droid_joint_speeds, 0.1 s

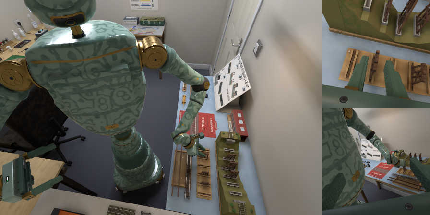R joints 24 51 -25 108 -69 94 -102, 322 -155 1258, -32 95 -7, 95 31 -5, 110. L joints 2 53 -54 101 25 -101 -22, 281 448 888, 28 65 -71, 92 -40 0, 28. Torso joints 525. Base. Camera 580 147 1726, -63 14 -76, 25 97 -3

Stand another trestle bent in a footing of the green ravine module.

[0.00, 0.00, 0.00, 0.00, 0.00, 0.00, 0.00, 0.00, 0.05, -0.14, -0.09, -0.28, -0.15, 0.19, -0.03, 0.74, 0.000, 0.000, 0.000, 0.00]
